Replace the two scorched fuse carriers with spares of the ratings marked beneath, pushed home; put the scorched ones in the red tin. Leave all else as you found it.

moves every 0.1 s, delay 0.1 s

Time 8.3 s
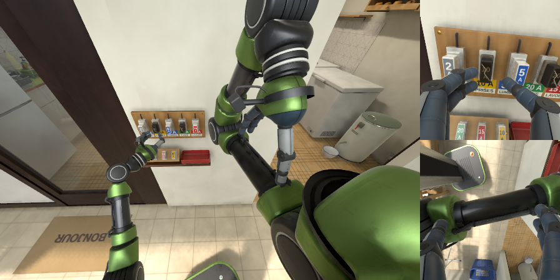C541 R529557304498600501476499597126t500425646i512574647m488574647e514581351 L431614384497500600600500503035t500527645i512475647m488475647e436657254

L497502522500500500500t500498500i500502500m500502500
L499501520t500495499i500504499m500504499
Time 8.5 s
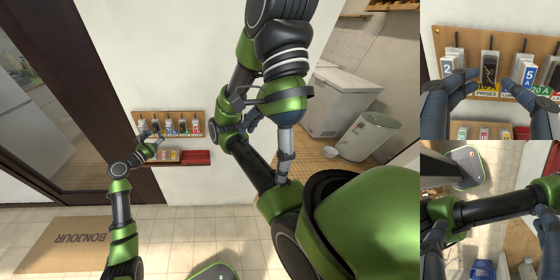C541 R529557304498600501476499597126t500425646i512574647m488574647e514581351 L429615389497499600600501503027t500522644i512478646m488478646e435654259

L500501518t500504501i500497501m500497501
L500500512
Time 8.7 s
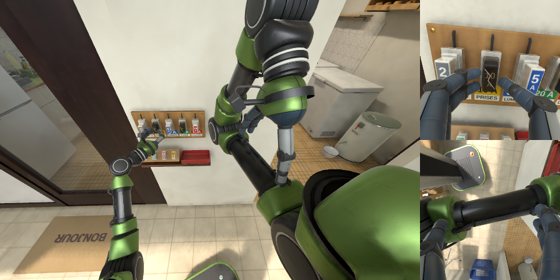C541 R529557304498600501476499597126t500425646i512574647m488574647e514581351 L429615392497499600600500503025t500521644i512479646m488479646e434653261

hold
hold
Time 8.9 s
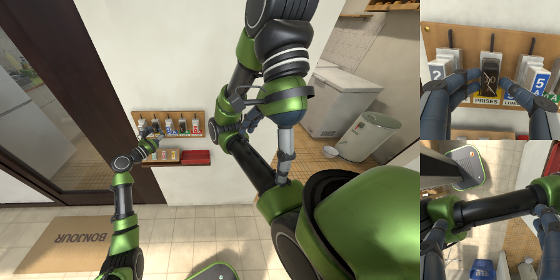C541 R529557304498600501476499597126t500425646i512574647m488574647e514581351 L429615394497500600600500503029t500523645i512478646m488478646e434652262

hold
Lt500497500i500504500m500504500
Lt500496500i500505500m500505500
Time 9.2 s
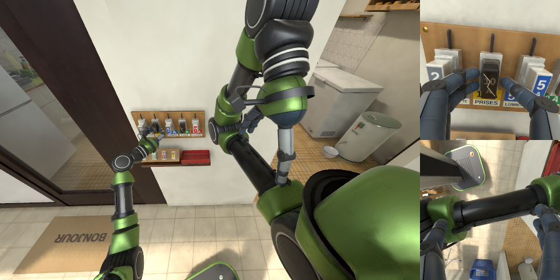C541 R529557304498600501476499597126t500425646i512574647m488574647e514581351 L429615395497500600600500503031t500525645i512476647m488476647e434652263

Li500505500m500505500
Lt500496500i500505500m500505500
